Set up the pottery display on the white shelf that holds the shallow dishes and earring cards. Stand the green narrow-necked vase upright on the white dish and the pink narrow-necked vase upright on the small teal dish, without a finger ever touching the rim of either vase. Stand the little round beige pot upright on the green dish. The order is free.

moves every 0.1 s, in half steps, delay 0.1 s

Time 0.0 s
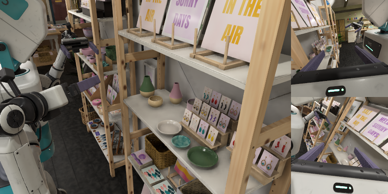C527 R451565404527517595590461481128e441628332 L426572513550514414414497449128e356627562

hold
R504504509500494500500
R511512523498486501500
R519522540497478505500
R525530556498470510500
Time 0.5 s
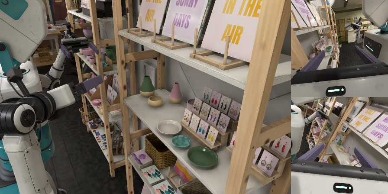C527 R452567407519518596592462489128e441629332 L426572513550514414414497449128e356627562

R532540570500468516500
R537550582500468525500
R539558590496472534500
R539560592490480539500
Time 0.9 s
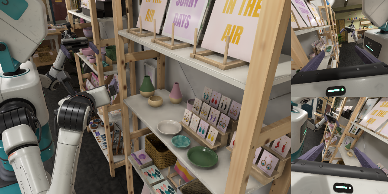C527 R459577424492520598596477513128e441631333 L426572513550514414414497449128e356627562

R535556581486490538500
R529546565484496531500e524434479
R524538553483500527500e522420477
R524538551483502525500e532434496
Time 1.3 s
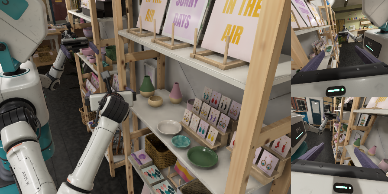C527 R466588441477526594597505523128e446619330 L426572513550514414414497449128e356627561

R528540552480506524500e547474526
R530540553476510521500e555512553
R527540556474510520492e558522566
R534550569467516523500e563510578
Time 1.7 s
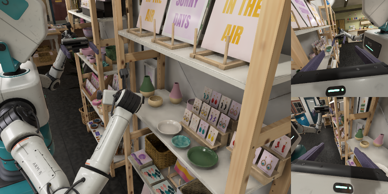C527 R472598452475537589595525517128e456612335 L426572513550514414414497449128e356627562

R545562582459524523485
R552564587457530516500
R556562588455534507488
R560556588458538495500
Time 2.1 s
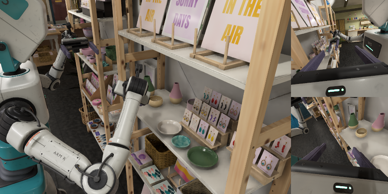C527 R482611470482559578591540490110e471612355 L426572513550514414414497449128e356627561

R563548584463538482500
R560534573470534474500
R555520561477528469500
R547510549485522471500
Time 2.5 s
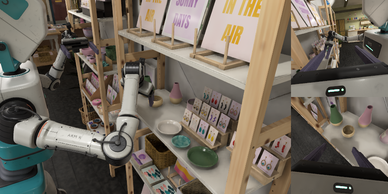C527 R494621487509579561588522459110e480605379 L426572513550514414414497449128e356627561

R538502538488516472500
R527496525493510478500
R518494517496506484500
R510496509
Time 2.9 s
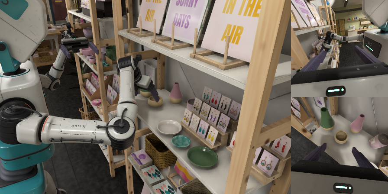C527 R502622495529580552586502449110e481600391 L426572514550514414414497449128e356627561

R503500503
R502500500500500498500
hold
hold
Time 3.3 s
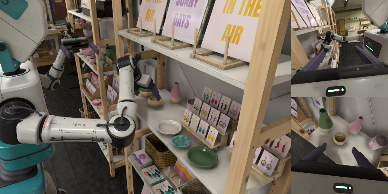C527 R503622496532580552586500448110e481599393 L426572513550514414414497449128e356627561

R504508509
R514518520
R522530535
R527540546502500500500
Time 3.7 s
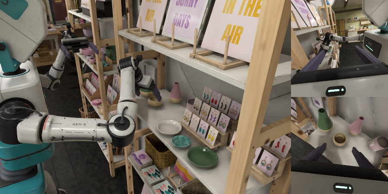C527 R505624499531580552586500448110e481600394 L426572513550514414414497449128e356627561

R529540549
R526534544
R522528536
R517524531
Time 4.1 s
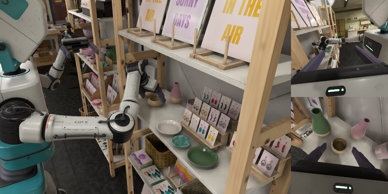C527 R511633509531580552586500448110e479603402 L426572513550514414414497449128e356627561

R513518522
R509512513
R504506507
hold
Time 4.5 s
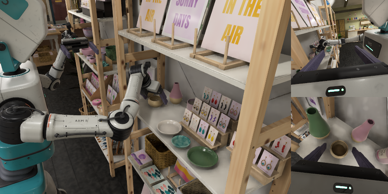C527 R513636513531579552586500448110e478604407 L426572513550514414414497449128e356627561

hold
R500498498500500500460
R500498498500500500460
R500500500500500500460
hold
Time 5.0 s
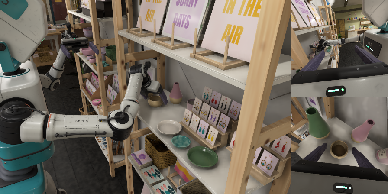C527 R513636513531579552586500448110e478604407 L426572513550514414414497449128e356627561

hold
R500500500500500500463
hold
hold
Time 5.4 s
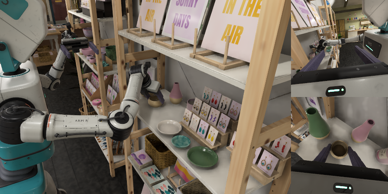C527 R513636513531579552586500448071e478604407 L426572513550514414414497449128e356627561

hold
hold
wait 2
R500484500
R500470500
